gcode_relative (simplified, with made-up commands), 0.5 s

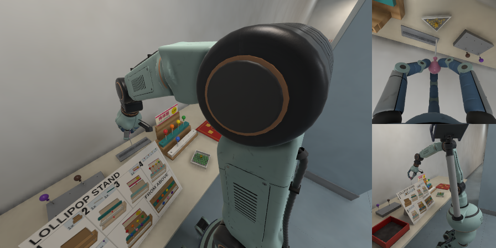R 500 13 286, 44 10 -89, 13 98 18, 20, tips 0 -17 146, 16 9 146, -17 10 146. Base. Camera 32 146 670, 52 -58 -63, -75 -67 0

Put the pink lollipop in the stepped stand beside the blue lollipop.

G91 G1 X-21.7 Y-117.5 Z4.3 A0.2 B-0.3 C-5.5 S5.5
